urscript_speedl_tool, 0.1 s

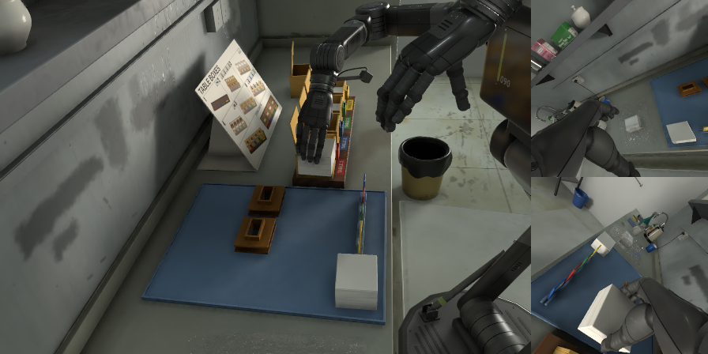R 75 631 1056, -14 99 3, -23 -1 -97, 84, tips 15 -1 126, 21 99 126, 4 97 125, -13 97 122, -27 95 107. L 193 320 617, 0 100 0, 98 0 18, 96, tips 15 12 123, 21 -106 124, 4 -106 125, -13 -107 122, -28 -104 102. Base. Camera 793, -5 56 83, 100 9 0

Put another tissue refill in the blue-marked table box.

speedl(in_tool([-0.004, -0.232, -0.031, -0.05, -0.05, -0.04]), a=5) # right
rq_move(71) # right
set_thumb([0.009, -0.012, 0.009]) # right
set_index([0.013, 0.013, 0.006]) # right
set_middle([0.000, 0.000, 0.000]) # right
set_ring([-0.011, 0.010, 0.005]) # right
set_little([0.000, 0.000, 0.000]) # right
speedl(in_tool([0.000, 0.000, 0.000, 0.00, 0.00, 0.00]), a=5) # left
rq_move(0) # left
set_thumb([0.000, 0.000, 0.000]) # left
set_index([0.000, 0.000, 0.000]) # left
set_middle([0.000, 0.000, 0.000]) # left
set_ring([0.000, 0.000, 0.000]) # left
set_little([0.000, 0.000, 0.000]) # left
set_base([0.000, 0.000, 0.00])
